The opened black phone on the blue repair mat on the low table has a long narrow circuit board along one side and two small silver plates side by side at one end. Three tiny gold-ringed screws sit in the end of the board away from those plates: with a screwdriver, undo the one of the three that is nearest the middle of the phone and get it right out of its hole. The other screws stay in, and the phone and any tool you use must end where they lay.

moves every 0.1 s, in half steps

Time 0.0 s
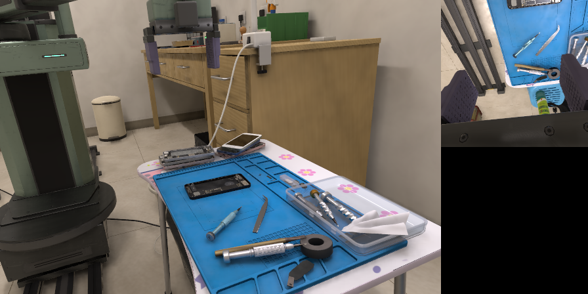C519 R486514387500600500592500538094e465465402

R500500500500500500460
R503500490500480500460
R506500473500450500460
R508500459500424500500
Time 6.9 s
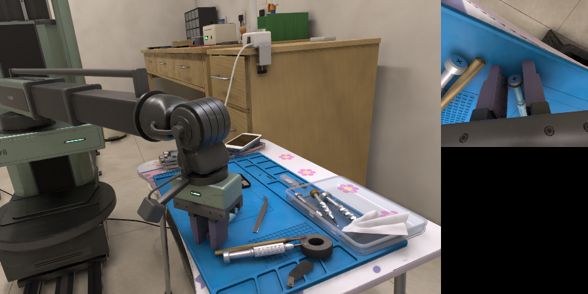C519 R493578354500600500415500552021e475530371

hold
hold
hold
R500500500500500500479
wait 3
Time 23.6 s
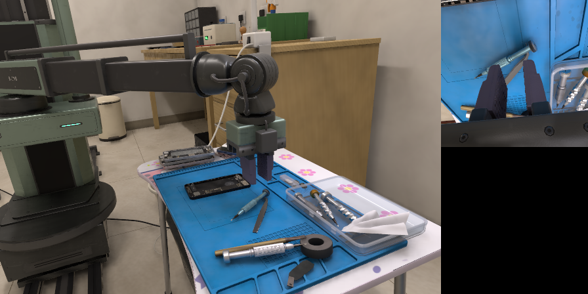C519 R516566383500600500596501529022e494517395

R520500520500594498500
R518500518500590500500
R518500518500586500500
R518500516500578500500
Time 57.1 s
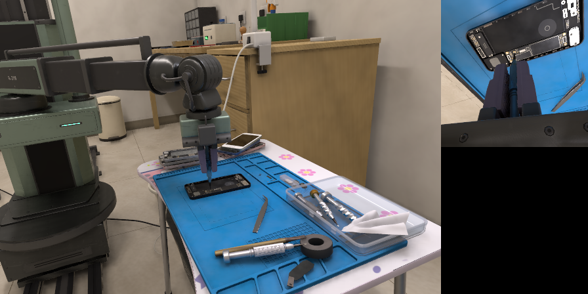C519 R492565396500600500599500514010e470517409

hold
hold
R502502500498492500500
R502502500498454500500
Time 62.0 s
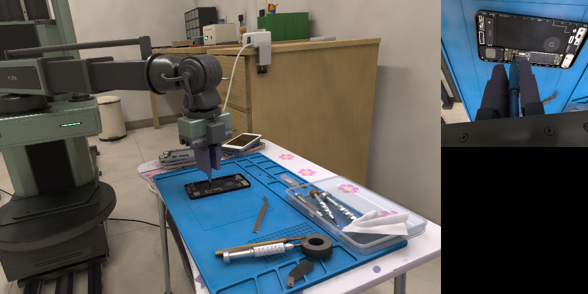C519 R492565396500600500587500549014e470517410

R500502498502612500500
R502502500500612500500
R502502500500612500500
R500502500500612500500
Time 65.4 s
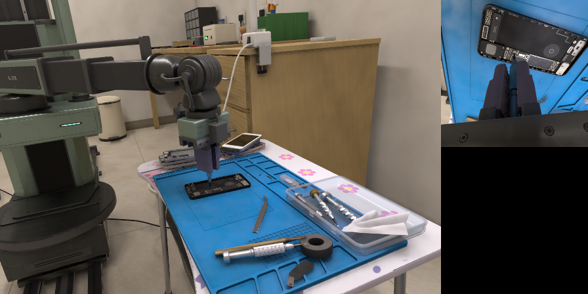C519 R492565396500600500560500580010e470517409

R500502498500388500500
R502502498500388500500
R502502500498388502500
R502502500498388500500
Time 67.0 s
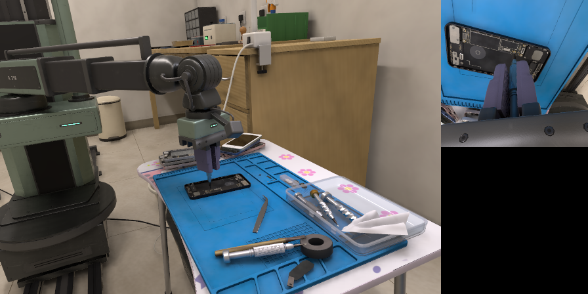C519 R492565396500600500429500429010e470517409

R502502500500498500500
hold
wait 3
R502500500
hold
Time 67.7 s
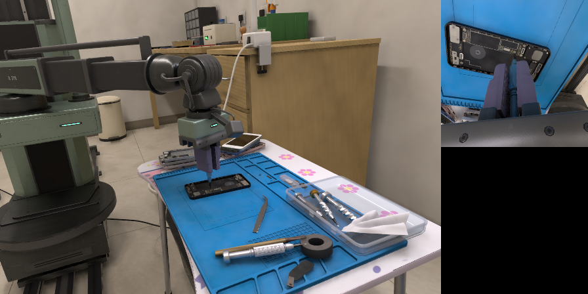C519 R492565396500600500430500429010e470517409

hold
hold
hold
R500500500500500500500
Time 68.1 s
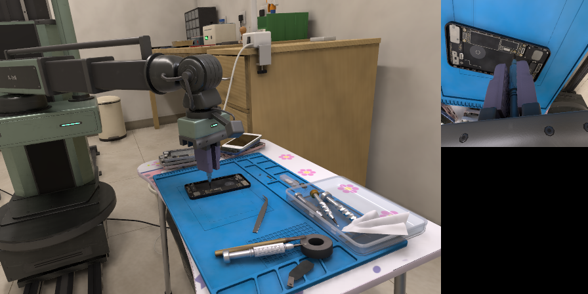C519 R492565396500600500430500429010e470517409

hold
hold
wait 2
R500502500500500500510
R500502500500500500504
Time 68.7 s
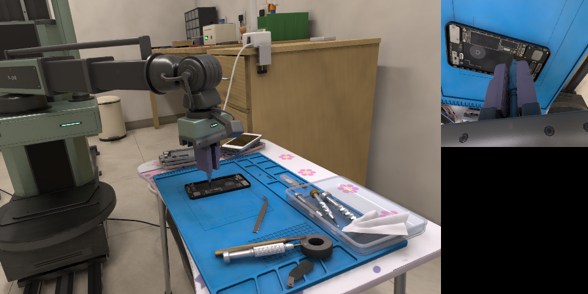C519 R492565396500600499430500429010e470517410

R502500500500526500500
R502500500500572500500
R502502500500602500500
R500502498502610500500
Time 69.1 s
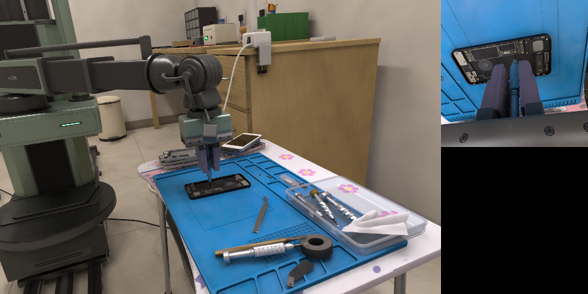C519 R492565396500600500402500478014e470517410

R500502498502612500500
R500500500500612500500
R500500500500612500500
R500502500500612500500
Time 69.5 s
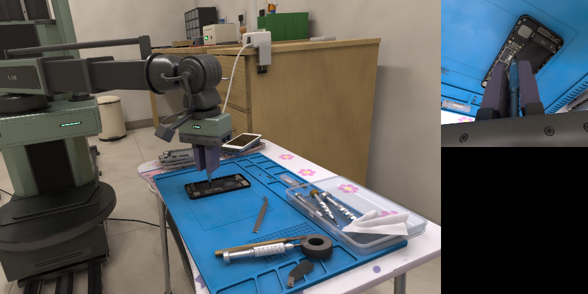C519 R492565396500600500420500560014e470516409

R502502500500612500500
R502502500500612500500
R500500500500612500500
R500500500502612500500
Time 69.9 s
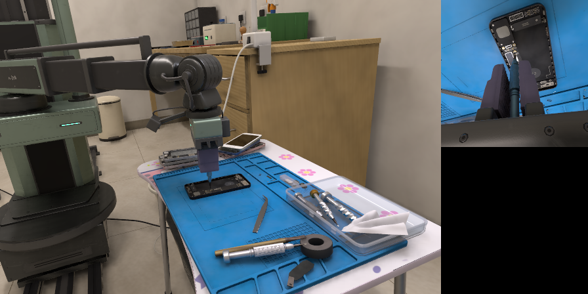C519 R492565396500600499492501600014e470516410

R500502500502612500500
R500502500500612500500
R502502500500612500500
R502500500500612500500
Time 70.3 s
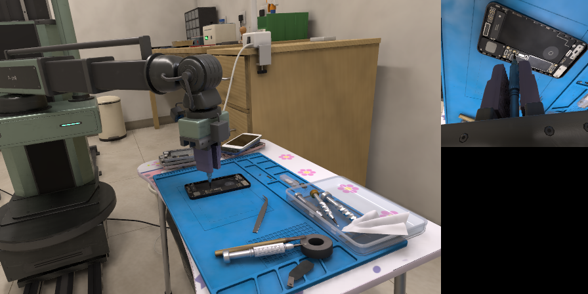C519 R492565396500600500570500571014e470517409

R500500500500612500500
R500502500500612500500
R500502500500612498500
R500502500500612498500
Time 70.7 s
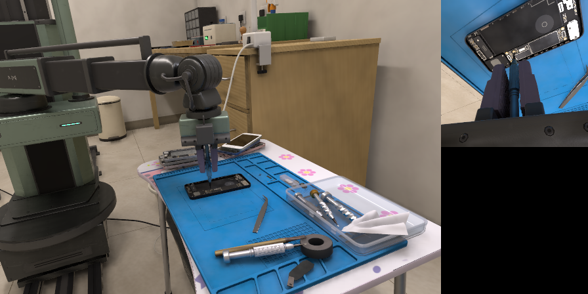C519 R492565396500600499600500504014e470517410

R500500500502612500500
R500500500502612500500
R502502500500612500500
R502502500500612500500
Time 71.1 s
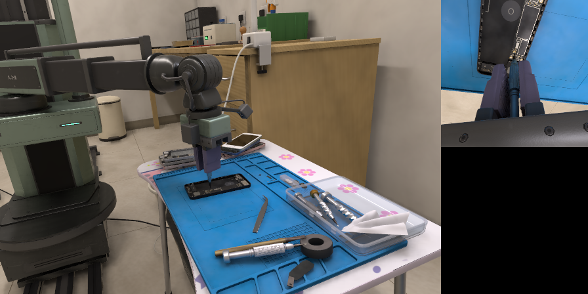C519 R492565396500600500568500427014e470517409

R500502500500612500500
R500500500500612500500
R502500500500586500500
R502502500500540500500
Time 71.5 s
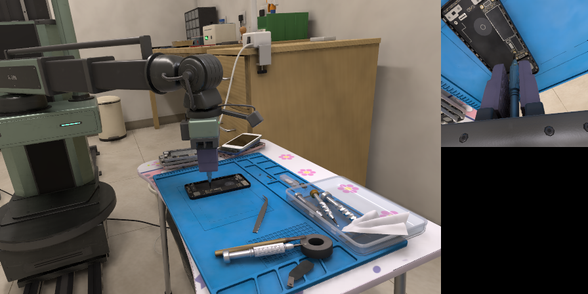C519 R492565396500600500495500400014e471516409

R500502500
R500502498500502500500
hold
hold
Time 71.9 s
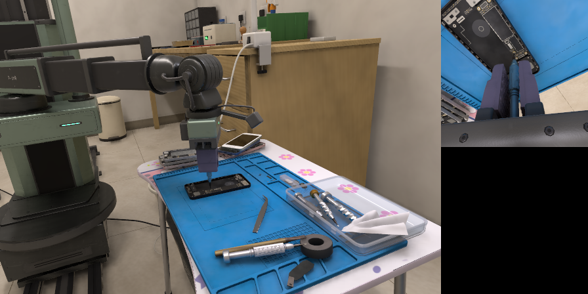C519 R492565396500600500493500400014e471517409

hold
hold
hold
hold
hold
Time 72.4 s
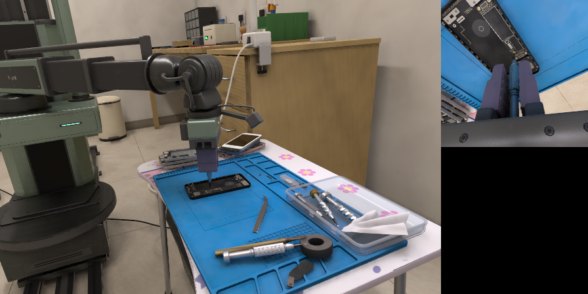C519 R492565396500600500493500400014e471517409

R500500500500500500486
hold
hold
hold
hold
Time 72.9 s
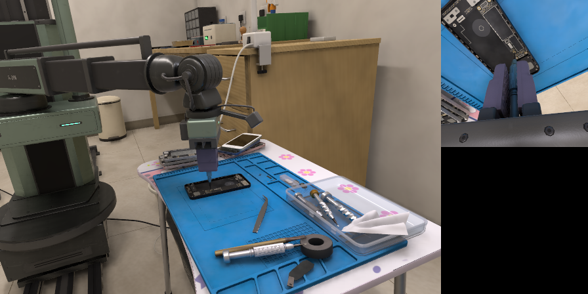C519 R492565396500600500493500400010e470516409

hold
R502502500500498500500
R500502500500462500500
R500502500500416500500
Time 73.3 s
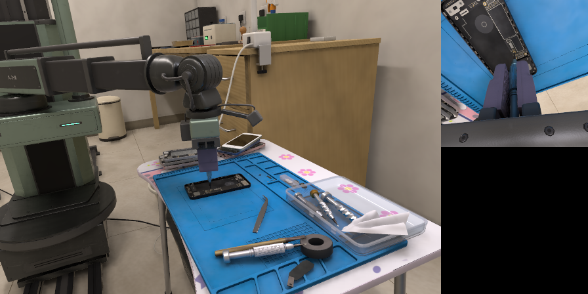C519 R492565396500600499505499400010e470517409

R500502500500394500500
R500502500500388500500
R500502500500388500500
R502502500500388502500
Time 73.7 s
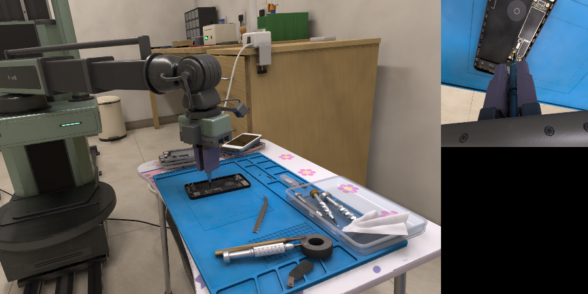C519 R492565396501600499584499445010e470517410

R502502500500388502500
R500502500500388500500
R500502498500388500500
R502502498500388502500
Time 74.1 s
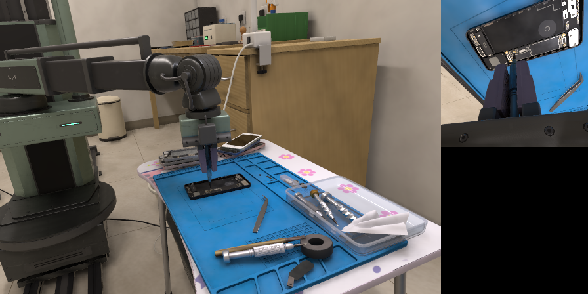C519 R492565396500600500596500527010e470517409

R502502498500388502500
R500502500498388500500
R500502500498388498500
R502502498500388500500
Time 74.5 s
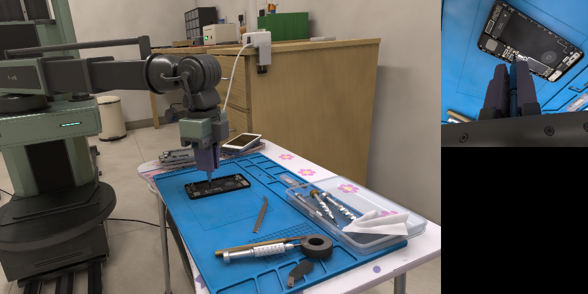C519 R492565396501600500542500591010e470517410

R502502498500388502500
R502502500498388500500
R502502500498388500500
R502502498500388500500
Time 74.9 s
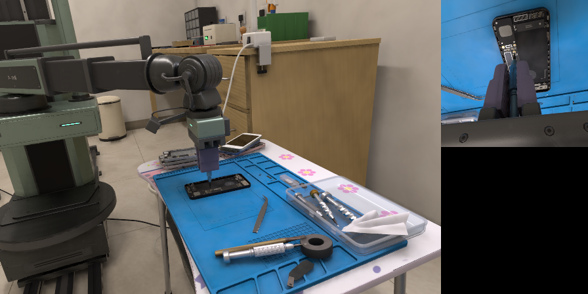C519 R492565396500600500459500591010e470517409

R502502498500388500500
R502502498500388498500
R502502498500388498500
R502502500498388500500
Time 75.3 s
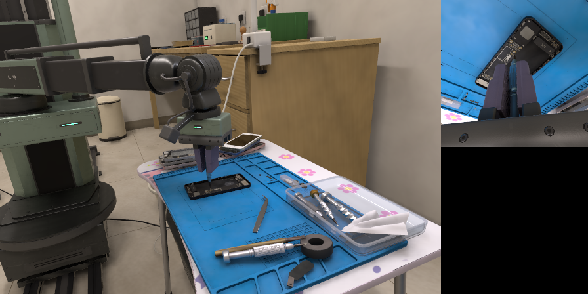C519 R491565396500600500404500529010e470517409

R502502500498388500500
R502502500500388500500
R502502500500388500500
R500502500500390498500
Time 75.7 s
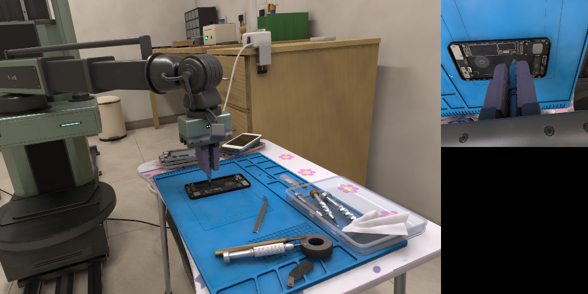C519 R492565396500600499415500447010e471517409

R500502500500426498500
R502502500500472500500
hold
hold
hold
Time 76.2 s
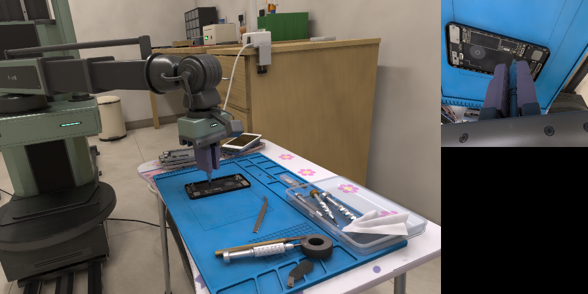C519 R492565396500600499429500429010e470517410

hold
R502500500
hold
hold
R500500500500500500500
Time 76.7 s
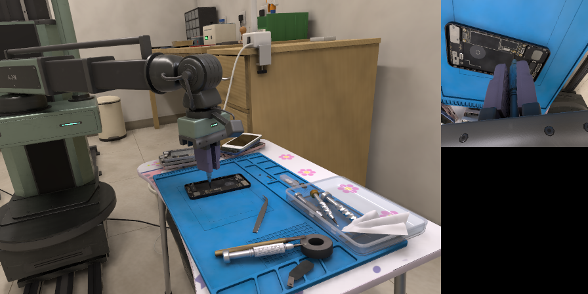C519 R492565396500600499429500429010e470516410

hold
hold
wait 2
R500500500500500500510
R500500500500500500504
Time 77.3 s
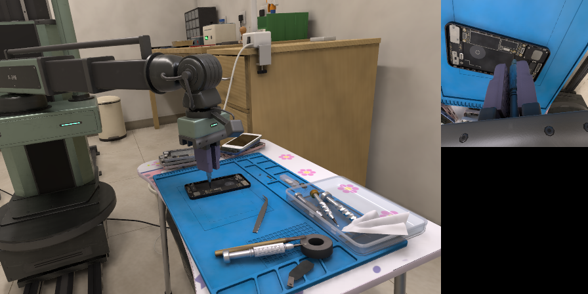C519 R492565396500600499429500429011e470516410

R502500500502524500500
R502500500502568500500
R500502500500598500500
R500502500500608500500
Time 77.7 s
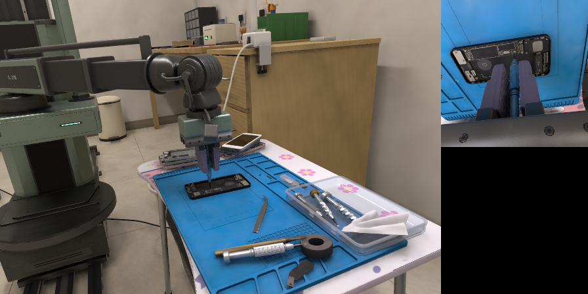C519 R492565396500600500403500476014e470516409

R502500500500610500500
R500500500500610500500
R500500500500610500500
R500502500500608500500
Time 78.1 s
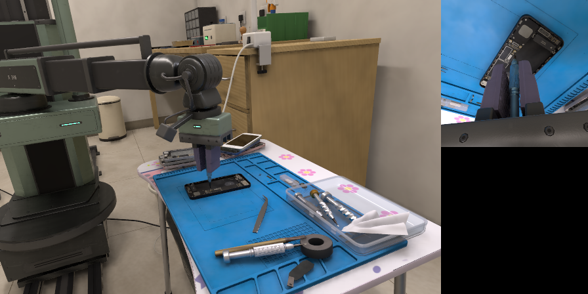C519 R492565396500600500417500556014e470516409

R500502500500608500500
R502500500500610500500
R502500498502610500500
R498500498502608498500
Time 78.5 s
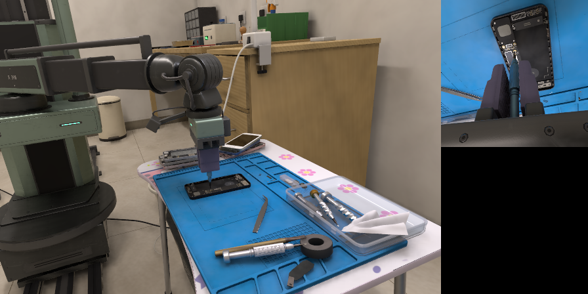C519 R492565396500600500486500599014e471516409

R500502500500608500500
R500502502500610500500
R500500500500610500500
R500500500500608500500
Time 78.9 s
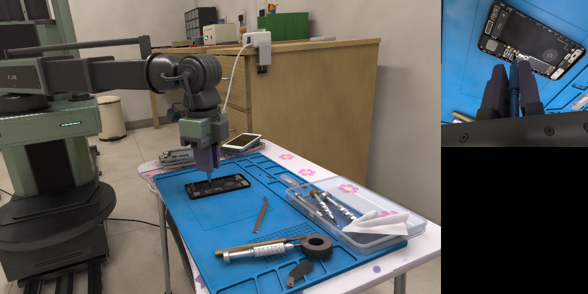C519 R492565396500600499564500577014e470516409

R502502500500608500500
R502502500502608500500
R500500500502610500500
R500500500500610500500
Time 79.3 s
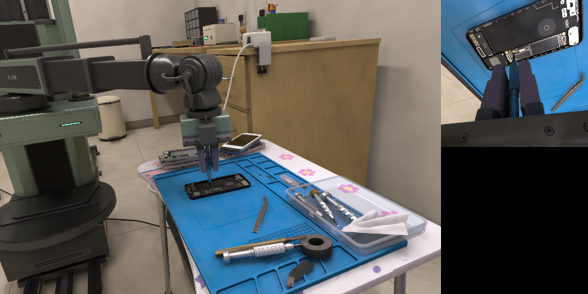C519 R492565396500600500599500514014e470516409

R500500500500608500500
R500502500500608498500
R500502500500610498500
R500500500500610500500
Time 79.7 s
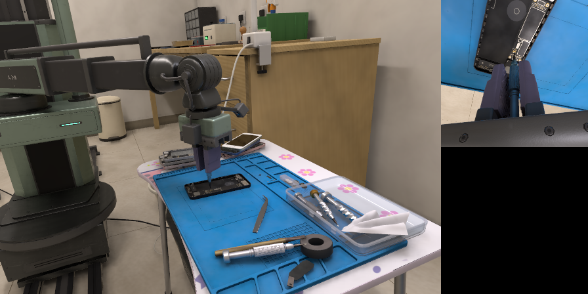C519 R492565396501600500570499429014e470516409

R500500500500608500500
R500502500500608500500
R500502500502610500500
R502500498502610500500
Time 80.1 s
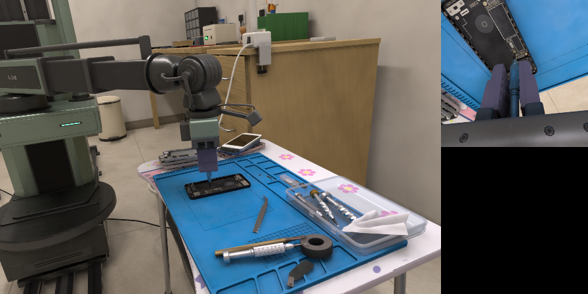C519 R492565396500600500494500400014e470516409

R502500500500584500500
R500500500500540500500
hold
hold
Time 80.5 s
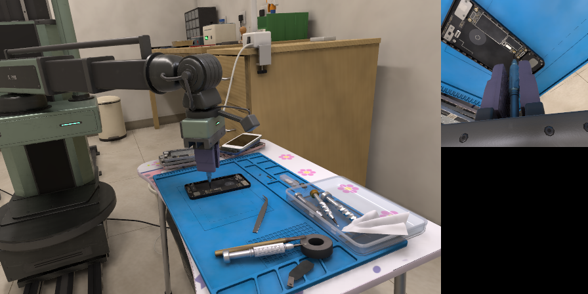C519 R492565396500600500467500406014e470516409

hold
hold
R500502500500500500486
hold
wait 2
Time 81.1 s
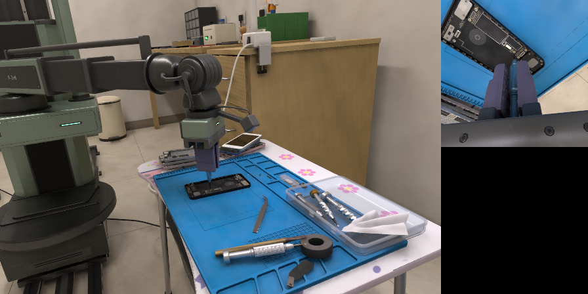C519 R492565396500600500467500406010e470516409

hold
hold
R500500500500474500500
R500500502498430500500
R500500502498402500500
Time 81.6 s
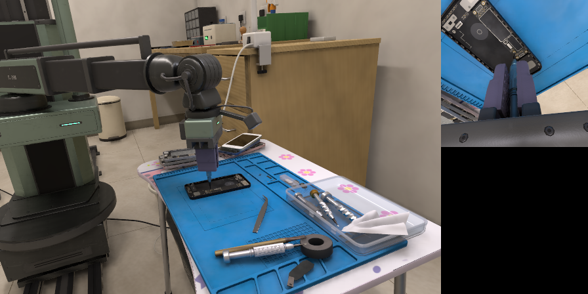C519 R492565396500600499491499400010e470516410

R500500500500392500500
R502500498502392502500
R502502500500392502500
R500502500500390500500
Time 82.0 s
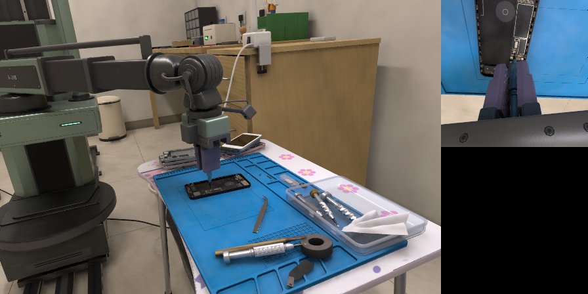C519 R492565396500600500567500426010e471516409

R500500500500390500500
R500500500500392500500
R500500498500392500500
R500502498500390500500
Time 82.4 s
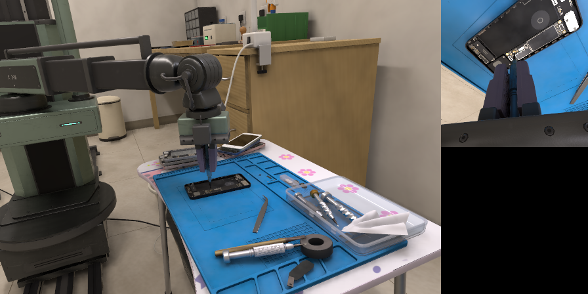C519 R492565396500600500600500500010e470516409

R500502500498390500500
R500500500498392500500
R500500500498392500500
R500502498500392500500
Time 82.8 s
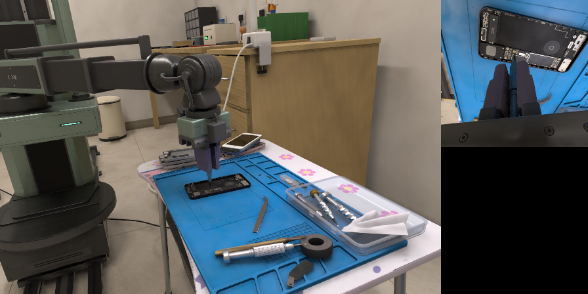C519 R492565396501600500567500574010e470516410

R502502498500392502500
R502500500498392502500
R502500500498390500500
R500502500500390500500
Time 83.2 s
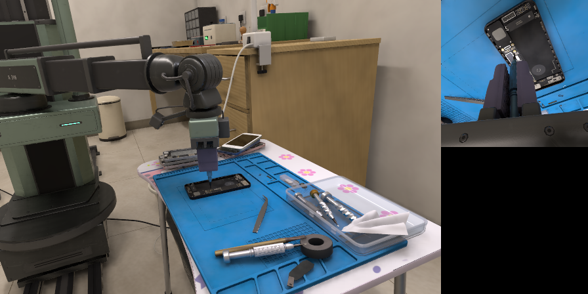C519 R492565396500600500489500599010e470516409

R500502500500392500500
R500500500500394500500
R500500500500394500500
R500502500500392500500
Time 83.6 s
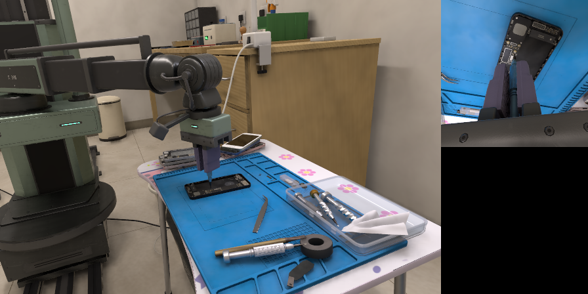C519 R492565396500600500426500567010e470516409

R500502500500392500500
R500500500500392500500
R500500500500392500500
R500502500498392500500
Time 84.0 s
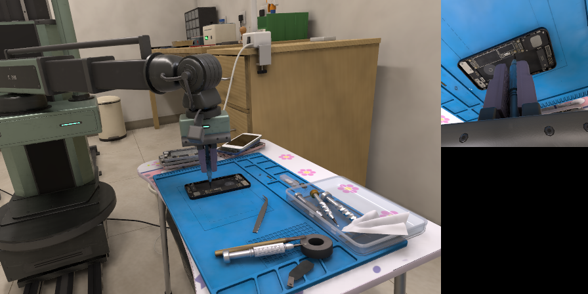C519 R492565396501600500402501480010e470516409

R500502500498392500500
R500500500500418502500
R500500500500462502500
R500502500500490500500
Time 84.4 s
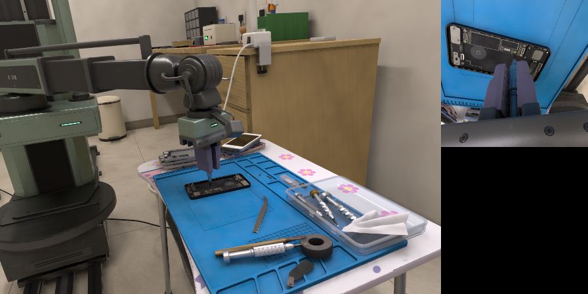C519 R492565396500600500429500429010e470516409

hold
hold
hold
hold
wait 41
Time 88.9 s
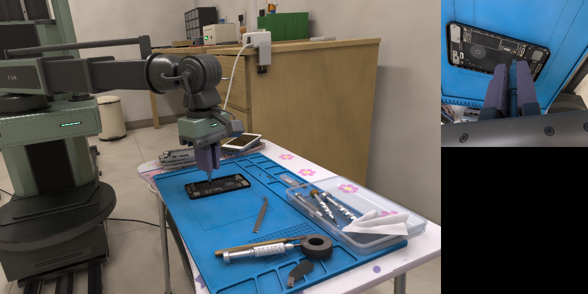C519 R492565396501600500430500428010e470516409

R500498500
R500490500e500488500
R500484500e500484500
hold
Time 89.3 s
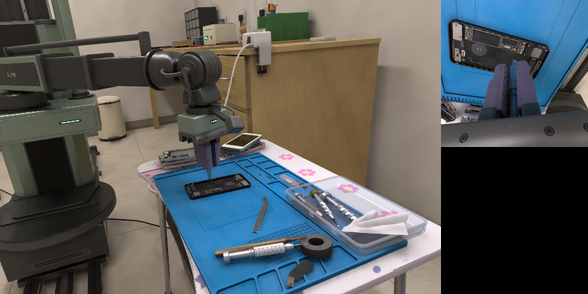C519 R492563396500600500430500429010e470514409

hold
R500500500
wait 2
R510498481514532495500
R520494460529566489500
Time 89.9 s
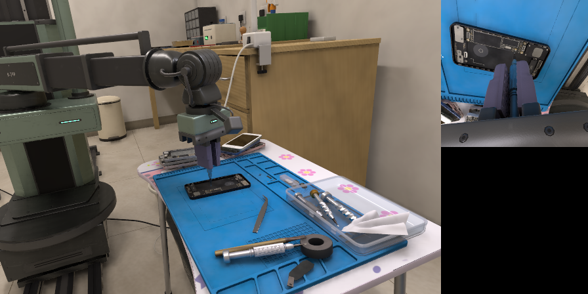C519 R493563395502600504423504436010e470514406

R525490445541584488500
R529484439550592493500
R530476435556594501500
R528468433559590507500
